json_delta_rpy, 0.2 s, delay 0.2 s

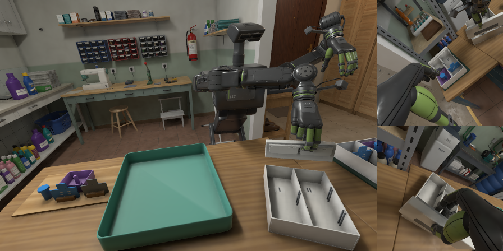R 602 74 146, 0 1 -100, 95 -31 -1, 22, tips 16 30 124, 24 67 125, 5 67 125, -11 43 56, -22 41 51. L 305 337 311, 0 0 -100, -100 0 0, 96, tips 15 12 123, 21 -106 124, 4 -106 125, -13 -107 122, -28 -104 102. Base. Camera 1083 -285 465, -91 -2 -42, 1 100 -8

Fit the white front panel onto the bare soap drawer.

{"right": {"position": {"x": 0.0, "y": -1.2, "z": 0.1}, "grip": 0.08, "thumb": {"thumb_x": -1.4, "thumb_y": -0.2, "thumb_z": 0.1}}, "left": {"position": {"x": 0.1, "y": -1.2, "z": 0.2}}, "base": {"forward": 0.0, "left": -0.5, "turn_left": 0.0}}
